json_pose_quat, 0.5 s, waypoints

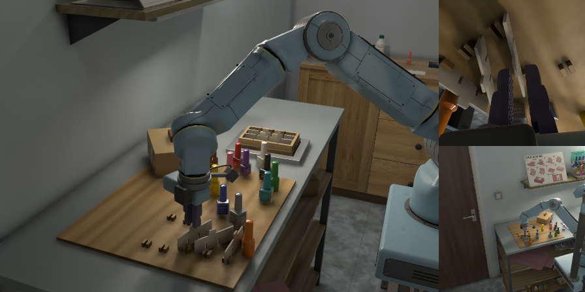R 555 331 66, 0 -1 -100, 93 -36 0, 13. Base. Camera 186 1133 634, 34 -85 -41, -93 -37 2
{"arm": {"position": [0.555, 0.331, 0.066], "rotation": [0.002, 0.826, 0.564, -0.003], "gripper": 0.013}, "base": [0.000, 0.000, 0.000]}

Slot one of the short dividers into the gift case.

{"arm": {"position": [0.557, 0.330, 0.047]}}
